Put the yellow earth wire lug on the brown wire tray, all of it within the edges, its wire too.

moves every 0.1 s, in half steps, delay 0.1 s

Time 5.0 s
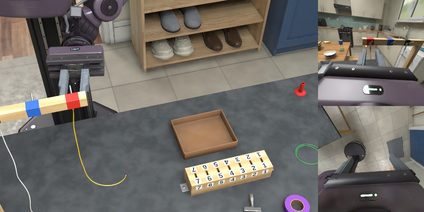C547 R293621455500600500400500501110e353582501 L458650393504501400400500496026e517614505

L502498478
L501498484500502500500
hold
hold
L498498504500500500474
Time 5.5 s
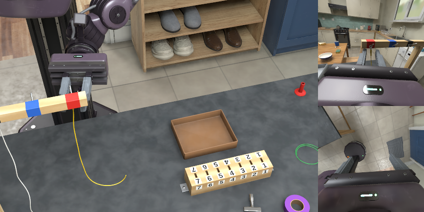C547 R293621455500600500400500501110e353582501 L458650389501500400400501499026e516613504

hold
L500498502
hold
hold
hold
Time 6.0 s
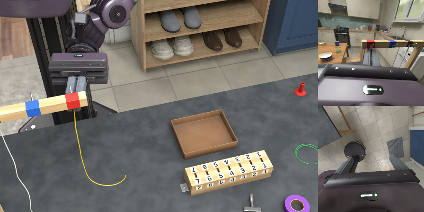C547 R293620455500600500400500501110e353582501 L458650389501500400400500499003e516613504

hold
hold
hold
hold
hold
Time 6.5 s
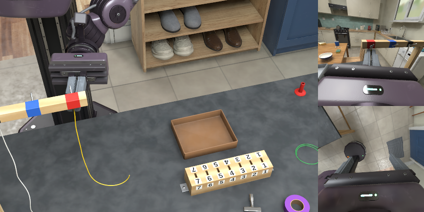C547 R293621455500600500400500501110e353582501 L458650389501500400400500499003e516613504

L497494506498502500500
L495490513
L494484519
L492482525e505496512
L491478529e505496514
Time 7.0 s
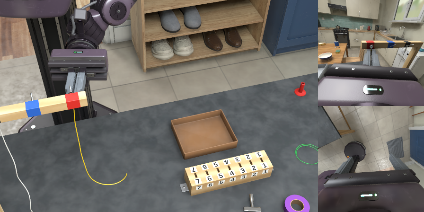C547 R294621454500600500400500501110e353582501 L458648391500501400400500500003e517614506

L491474537
L510480539500498500500
R498500502 L536488543500494500500
L562498544500492500500
L578506543500490500500
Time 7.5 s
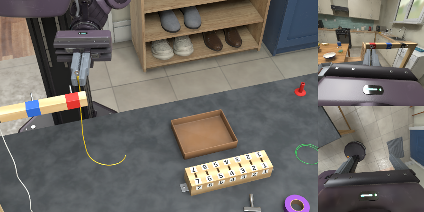C547 R293621455500600500400500501110e353582501 L464644402504500400400500496003e525622519

L566508536500492500500
L545508526498494500500
L532506519498494500500e509644527
L530506519500494500500e492646525
L538506523500494500500e481620534
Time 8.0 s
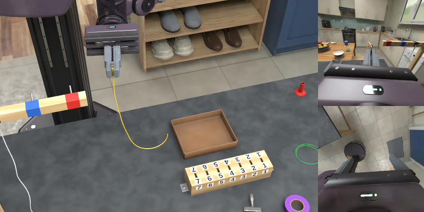C547 R293621455500600500400500501110e353582501 L477646409510500400400500490003e531661531

L559510535500492500500e469612555
L581512547500490500500e459604574
L591516554500488500500e451586581
L591518554500486500500e449566577
L587518554500486500500e448550571
